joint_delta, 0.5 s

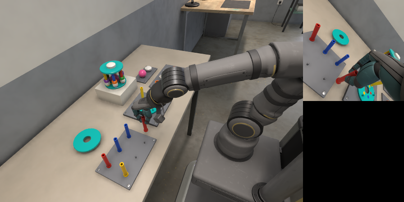R joints 5 -23 31 127 -8 40 32, 379 149 105, 0 0 -100, 100 -1 0, 3, tips 13 27 104, 13 49 106, 6 37 58. Torso joints 435. Base. Camera 163 454 545, 36 -63 -68, -90 -44 -7

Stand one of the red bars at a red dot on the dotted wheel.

R481524258493570465227497t500507499i501493498m500501497 B500500500
